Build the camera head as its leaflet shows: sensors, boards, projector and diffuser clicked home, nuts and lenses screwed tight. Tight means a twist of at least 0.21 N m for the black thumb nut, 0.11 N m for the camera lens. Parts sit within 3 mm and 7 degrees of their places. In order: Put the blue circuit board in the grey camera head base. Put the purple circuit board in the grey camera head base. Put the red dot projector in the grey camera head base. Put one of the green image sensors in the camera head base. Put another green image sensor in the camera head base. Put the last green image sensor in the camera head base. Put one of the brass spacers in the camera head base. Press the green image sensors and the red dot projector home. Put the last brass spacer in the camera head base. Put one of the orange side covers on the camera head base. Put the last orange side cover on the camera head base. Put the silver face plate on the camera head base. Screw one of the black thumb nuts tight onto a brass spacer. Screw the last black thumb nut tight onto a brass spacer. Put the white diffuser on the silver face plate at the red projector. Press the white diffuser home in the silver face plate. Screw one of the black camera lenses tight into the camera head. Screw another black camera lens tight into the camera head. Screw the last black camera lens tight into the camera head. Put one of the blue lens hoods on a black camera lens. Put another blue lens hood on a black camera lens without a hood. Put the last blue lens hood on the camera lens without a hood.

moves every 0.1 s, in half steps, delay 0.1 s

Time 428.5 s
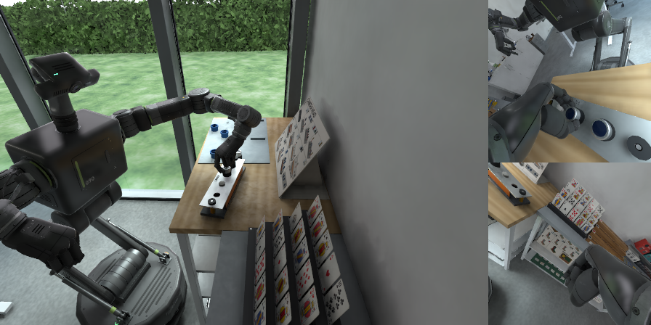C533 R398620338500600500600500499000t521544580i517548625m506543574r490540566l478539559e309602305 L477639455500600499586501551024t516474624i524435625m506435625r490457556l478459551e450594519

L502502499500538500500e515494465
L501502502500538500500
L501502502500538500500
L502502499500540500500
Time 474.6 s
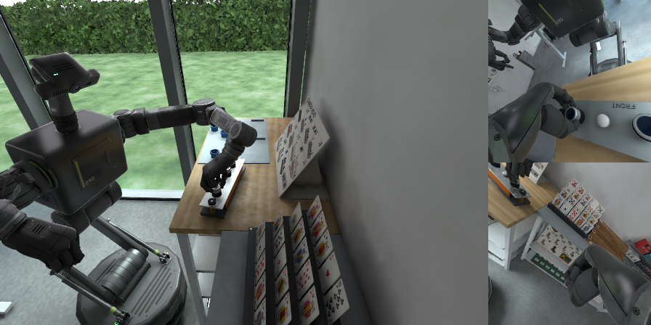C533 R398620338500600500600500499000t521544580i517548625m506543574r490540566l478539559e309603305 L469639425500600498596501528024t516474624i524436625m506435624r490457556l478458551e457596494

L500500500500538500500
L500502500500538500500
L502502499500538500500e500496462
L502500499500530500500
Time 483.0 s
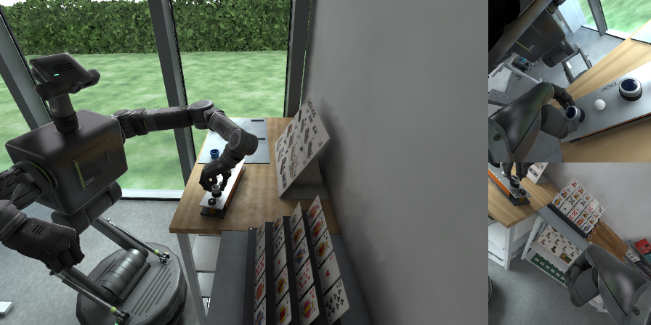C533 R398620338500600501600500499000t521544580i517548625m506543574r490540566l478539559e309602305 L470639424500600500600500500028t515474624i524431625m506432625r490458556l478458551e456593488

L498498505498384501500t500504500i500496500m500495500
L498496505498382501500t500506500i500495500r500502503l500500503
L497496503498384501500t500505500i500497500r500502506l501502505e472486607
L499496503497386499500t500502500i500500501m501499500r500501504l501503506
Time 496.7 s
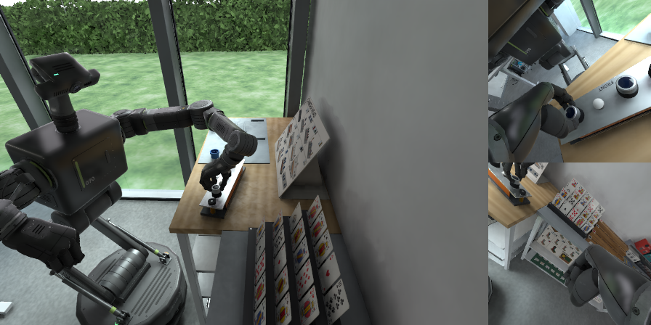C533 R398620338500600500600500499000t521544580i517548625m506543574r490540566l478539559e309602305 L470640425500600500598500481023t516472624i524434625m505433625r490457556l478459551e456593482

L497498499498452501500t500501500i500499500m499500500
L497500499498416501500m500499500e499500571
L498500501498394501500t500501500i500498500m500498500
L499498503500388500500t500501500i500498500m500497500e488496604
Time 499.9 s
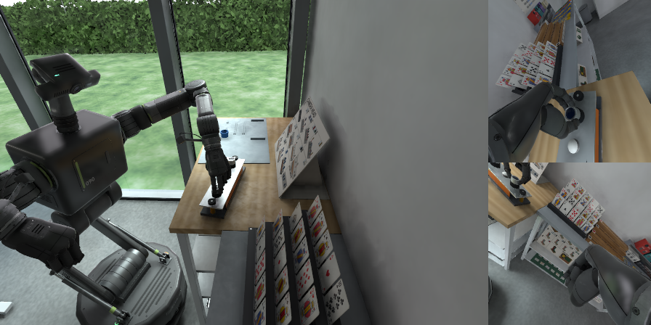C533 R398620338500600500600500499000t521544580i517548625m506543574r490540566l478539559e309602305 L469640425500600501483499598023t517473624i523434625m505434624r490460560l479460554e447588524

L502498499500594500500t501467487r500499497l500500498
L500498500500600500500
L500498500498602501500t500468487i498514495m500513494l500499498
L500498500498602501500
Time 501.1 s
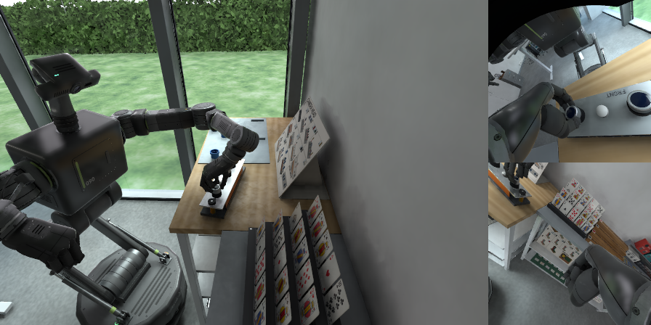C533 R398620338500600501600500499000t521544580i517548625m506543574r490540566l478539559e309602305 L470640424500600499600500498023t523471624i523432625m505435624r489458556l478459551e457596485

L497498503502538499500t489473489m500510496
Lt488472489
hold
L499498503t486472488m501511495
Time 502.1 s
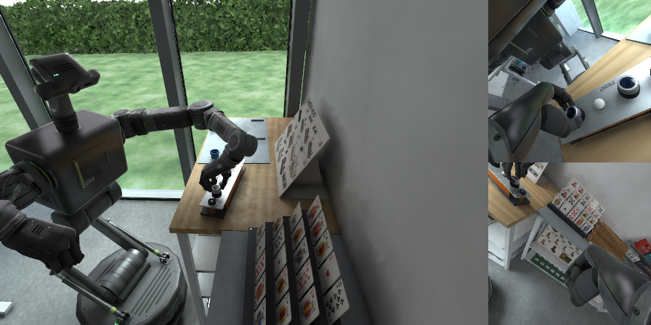C533 R398620338500600501600500499000t521544580i517548625m506543574r490540566l478539559e309602305 L470640424500600500598500482027t524473624i524431625m504433624r489458556l478459551e456594482

Lt499503500i500496500m500496500
Lt495512500i500491500m501489500r500500503l500501502
Lt494515501i500486501m501485501r500501504l501502505
Lt494513500i500489500m501488501r500502507l500501504
Lt496507500i500495500m501494501r500500504
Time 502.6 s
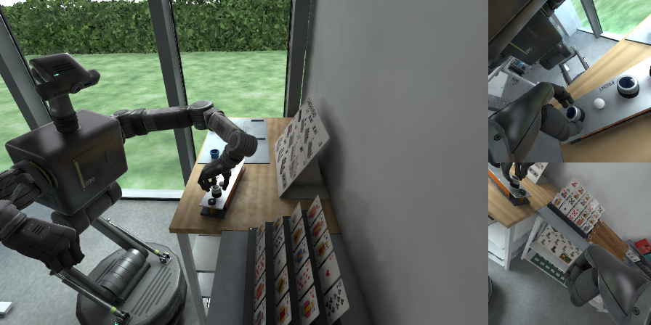C533 R398620338500600501600500499000t521544580i517548625m506543574r490540566l478539559e309602305 L470640424500600500598500481052t519486624i524419626m505420625r490458560l478460554e456593482

Lt497503500m501498500r500499503l500500502
Lr500500502
Lr500500502
Ll501500502
Lr500501501
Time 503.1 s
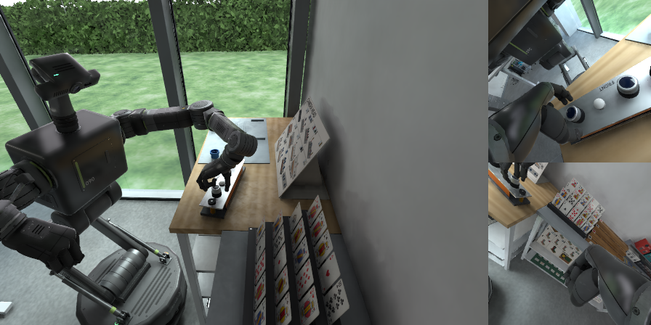C533 R398620338500600501600500499000t521544580i517548625m506543574r490540566l478539559e309602305 L470640424500600500598500481060t515491624i524416625m506416625r490459565l479460558e456593482

hold
L499496503r500501501l500501501
hold
L498478505
L498454510500498500500
L494446531498488501500e497472537
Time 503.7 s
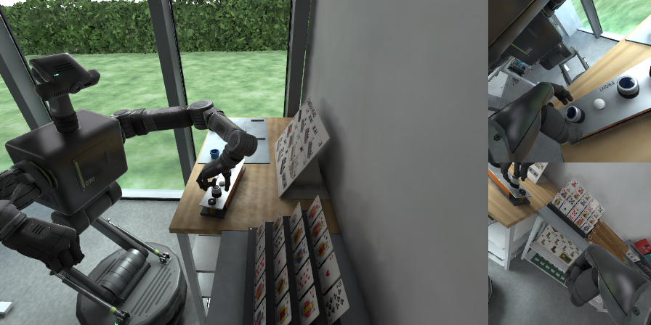C533 R398620338500600501600500499000t521544580i517548625m506543574r490540566l478539559e309602305 L470637425500600500598500481060t515491624i524416625m506416625r490460566l478461559e456592482

L492460559500474500500e495478575
L491478581500464500500e491490605
L489486591500460500500e484496615
L489492591500460500500
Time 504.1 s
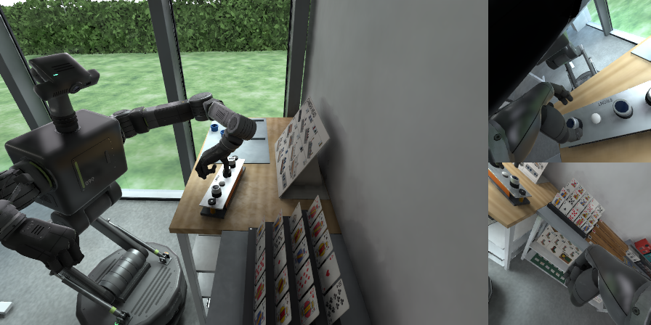C533 R398620338500600501600500499000t521544580i517548625m506543574r490540566l478539559e309602305 L468630437500600500600500500060t515491624i524416625m506416625r490460566l478461559e455589501

L488492589500460500500
L488494589498460501500
L489492591498460501500
L489492591501460502500e450504598
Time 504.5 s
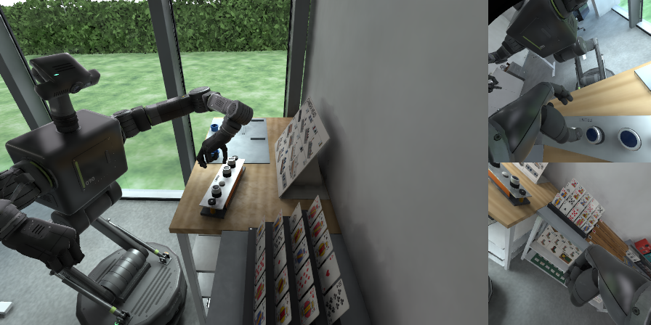C533 R398620338500600501600500499000t521544580i517548625m506543574r490540566l478539559e309602305 L466629454500600500596500528060t515491624i524416625m506416625r490460566l478461559e448591523

L488494589501462502500e448504588
L488494589500462500500e442512586
L488496589500460500500e438514581
L489500591500460500500
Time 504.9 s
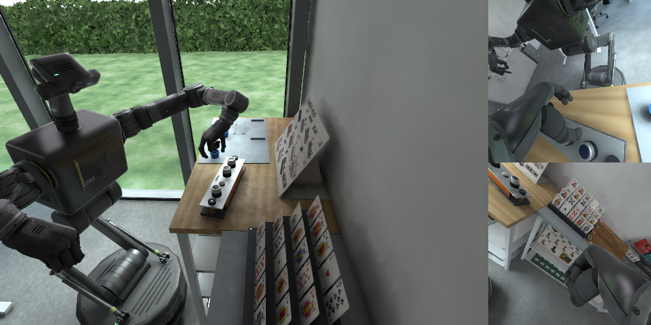C533 R398620338500600501600500499000t521544580i517548625m506543574r490540566l478539559e309602305 L464628472500600500585500552060t515491624i524416625m506416625r490460566l478461559e436592540

L490504590500460500500
L490508588500462500500
L488510589501460502500
L488512589501460502500
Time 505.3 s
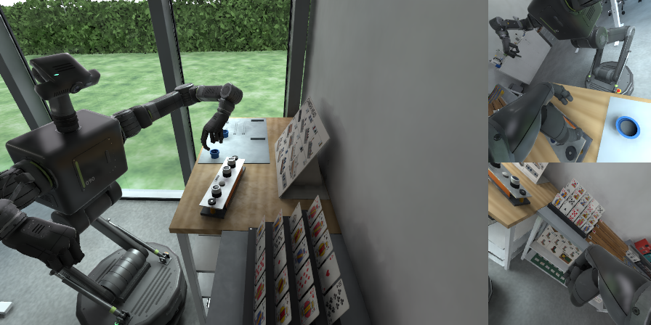C533 R398620338500600500600500499000t521544580i517548625m506543574r490540566l478539559e309602305 L463629490500600500567500574060t515491624i524416625m506416625r490460566l478461559e422597554

L490512588500460500500
L489510586500462500500
L488510589500460500500
L490510588502460499500
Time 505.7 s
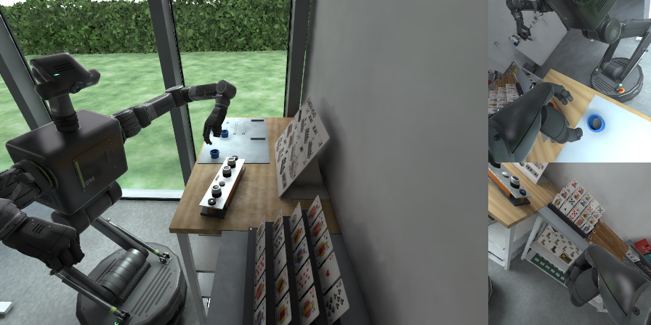C533 R398620338500600500600500499000t521544580i517548625m506543574r490540566l478539559e309602305 L460632508500600499545501590060t515491624i524416625m506416625r490460566l478461559e407602562

L490510588502460499500
L490510588500460500500
L490510588501460502500e441522516
L489510586501462502500e449524512
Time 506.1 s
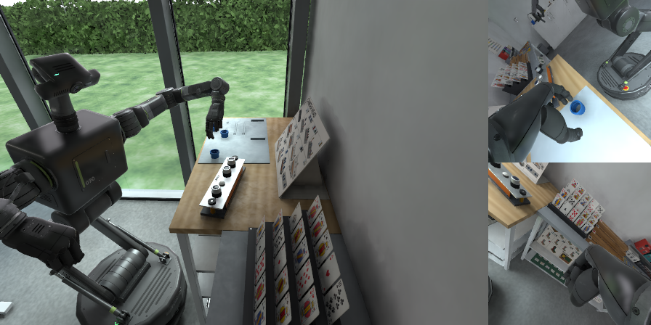C533 R397620338500600500600500499000t521544580i517548625m506543574r490540566l478539559e309603305 L459634526500600499518501598060t515491624i524416625m506416625r490460566l478461559e394606567

L491510586500462500500e451522509
L491510586502460499500e451518509
L489510586502460499500e456516505
L490510588502460499500
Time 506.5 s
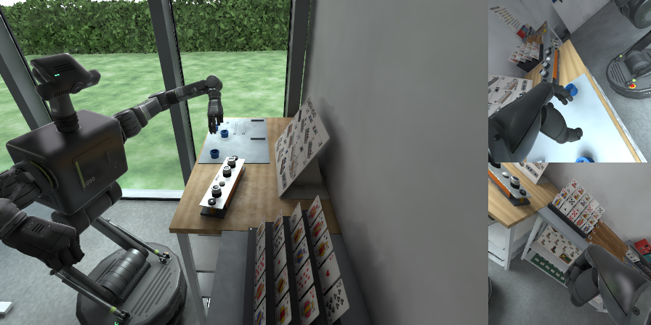C533 R397620338500600500600500499000t521544580i517548625m506543574r490540566l478539559e309602305 L457637544500600500490500600060t515491624i524416625m506416625r490460566l478461559e384610568

L490510588500460500500
L491510586501460502500
L491510586501460502500
L491510586502462499500
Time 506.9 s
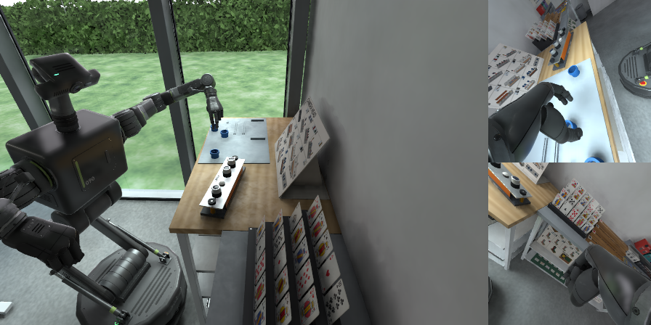C533 R397620338500600500600500499000t521544580i517548625m506543574r490540566l478539559e309602305 L455639562500600499463501593060t515491624i524416625m506416625r490460566l478461559e378611568

L491510586502462499500e482508499
L491516581503464501500e487506500
L492520570503468501500e491506500
L495516546502478499500
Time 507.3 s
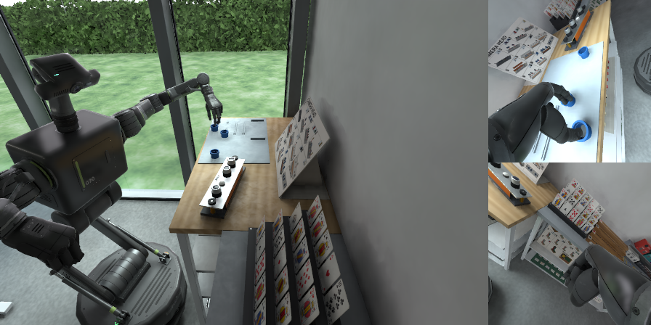C533 R397620338500600500600500499000t521544580i517548625m506543574r490540566l478539559e309602305 L453642579500600499440500580060t515491624i524416625m506416625r490460566l478461559e375612568

L498508519
hold
hold
hold
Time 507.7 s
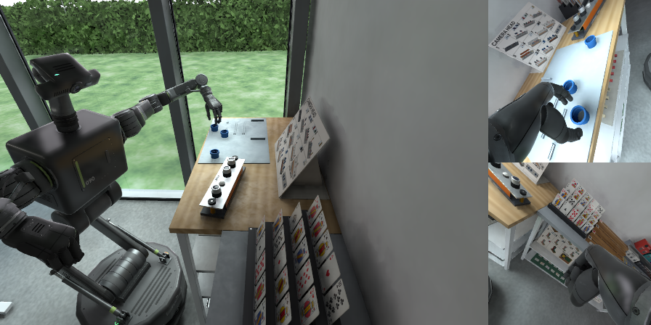C533 R397620338500600500600500499000t521544580i517548625m506543574r490540566l478539559e309602305 L452644583500600500435500576060t515491624i524416625m506416625r490460566l478461559e374613568

hold
hold
L502498495
L504498494
L504498494
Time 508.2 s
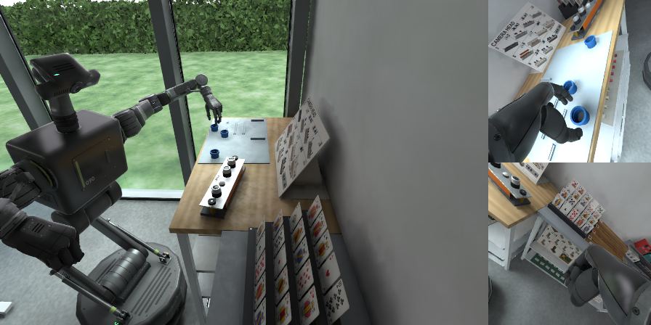C533 R397620338500600500600500499000t521544580i517548625m506543574r490540566l478539559e309602305 L452644583500600500435500576060t515491624i524416625m506416625r490460566l478461559e374613568

hold
hold
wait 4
L501520497
L503540497
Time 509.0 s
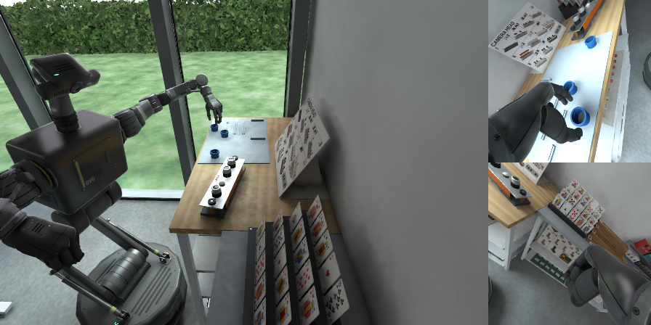C533 R397620338500600500600500499000t521544580i517548625m506543574r490540566l478539559e309602305 L453644583500600500435500576060t515491624i524416625m506416625r490460566l478461559e374613568

L503546497
L502534499
L502518499
hold
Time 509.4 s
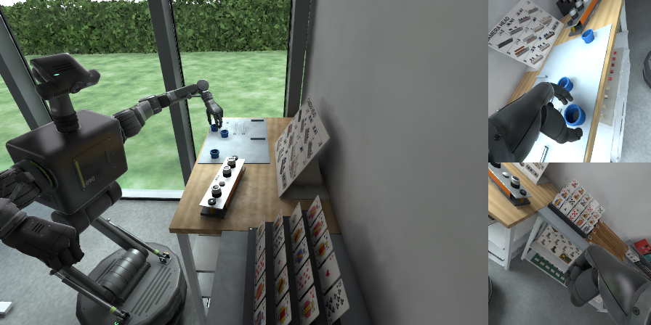C533 R397620338500600500600500499000t521544580i517548625m506543574r490540566l478539559e309602305 L453652582500600500435500576060t515491624i524416625m506416625r490460566l478461559e373614568

L501498497
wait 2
Lt500495500i500505500m500505500
hold
Lt500495500i500505500m500505500
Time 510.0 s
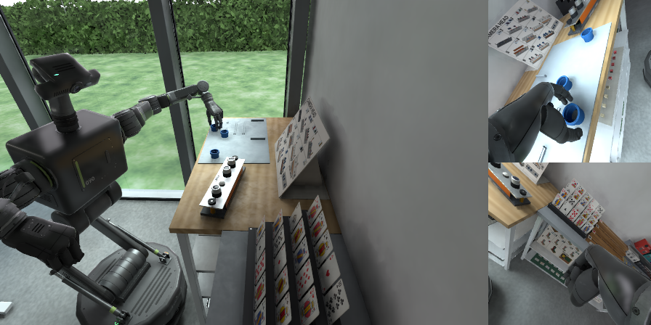C533 R397620338500600500600500499000t521544580i517548625m506543574r490540566l478539559e309602305 L453653582500600500435500576055t515488624i524419625m506419625r490460566l478461559e373615568

Lt500496500i500505500m500505500
Lt499496500i500505500m500505500
Lt499496500i500505500m500505500
Lt500496500i500505500m500505500
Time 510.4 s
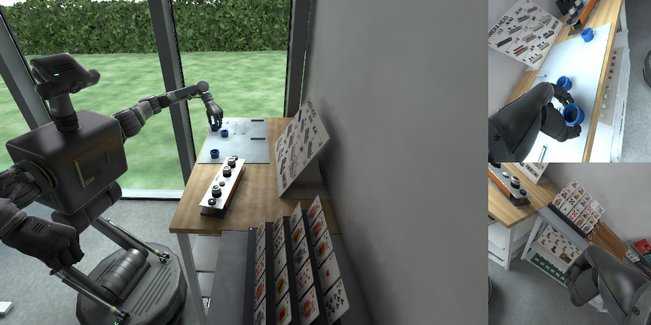C533 R397620338500600500600500499000t521544580i517548625m506543574r490540566l478539559e309602305 L453653582500600500435500576043t515483624i524425625m506425625r490460566l478461559e373615568

Lt500501500i500505500m500505500
Lt500496499i500502499m500501499
L501496497t501487498i499504499m500504498r500500498l501499498
L501484497t502477495i499507498m500507497r500500497
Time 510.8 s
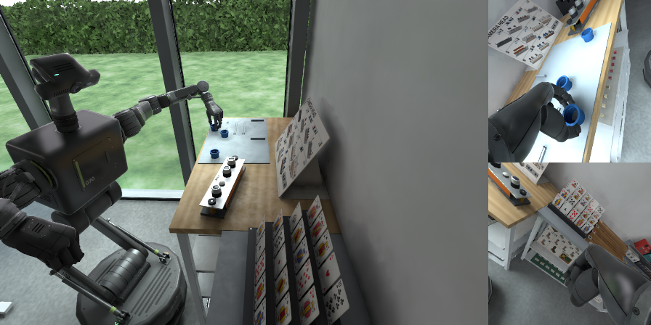C533 R397620338500600500600500499000t521544580i517548625m506543574r490540566l478539559e309602305 L453652582500600500435500576040t515483624i524428625m506427625r490460565l478461559e373614568

L501464497t502477495i499510498m500509497l501499497
L502448499i499511498m500511497r500500497
L501438497r500500497l500500498
L501446497r500500497l500500498
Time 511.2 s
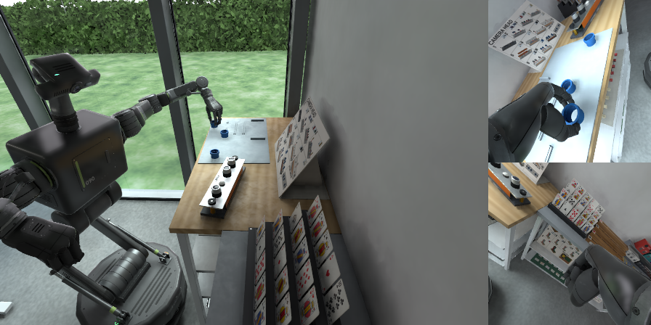C533 R397620338500600500600500499000t521544580i517548625m506543574r490540566l478539559e309602305 L453644582500600500435500576038t515481624i524428625m506427625r490460562l479460556e374612568

L501470497r500500497l500500498
hold
Lr500499497l500499498
hold
L503496492
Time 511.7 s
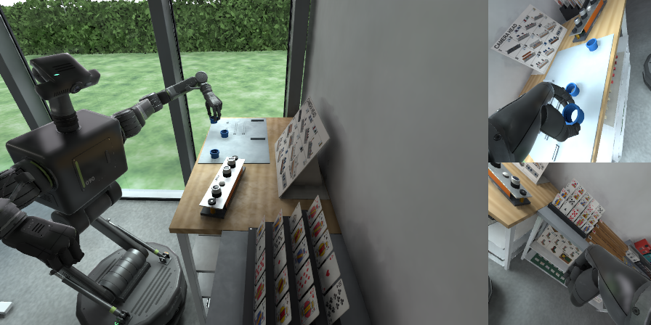C533 R397620338500600500600500499000t521544580i517548625m506543574r490540566l478539559e309602305 L453640582500600500435500576038t515481624i524428625m506427625r490459558l478459553e375612568

L512492464r500499499l500499498
L519488432
L525484405499500503500e493508499
L527482395r500499499e502508499
